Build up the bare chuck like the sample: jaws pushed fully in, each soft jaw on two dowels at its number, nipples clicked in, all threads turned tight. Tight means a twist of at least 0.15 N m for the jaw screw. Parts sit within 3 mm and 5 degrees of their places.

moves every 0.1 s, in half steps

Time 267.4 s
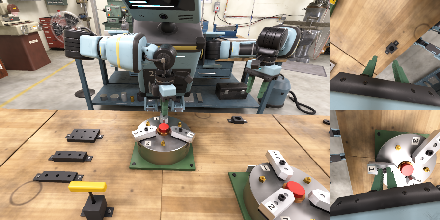C532 R500592388498600500527501404012e426533406 L592580405499600500454500589044e645546459

hold
R501498496498536500500
R503498496498564500500e505468509
R503498496498548500500
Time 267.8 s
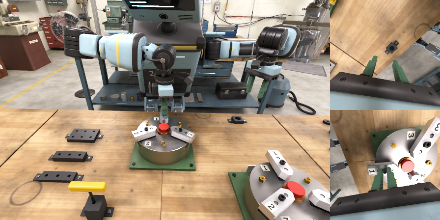C532 R500592388499600500504500400012e426530407 L592580405499600500454500589044e645546459

hold
Re499490504
hold
hold
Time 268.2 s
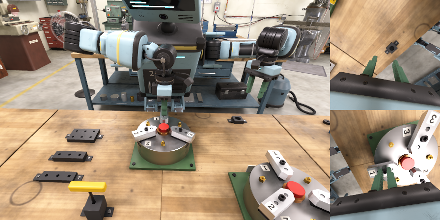C532 R500592388498600500496500400012e426528408 L592580405499600500454500589044e645546459

hold
R501498496498502498510
hold
hold
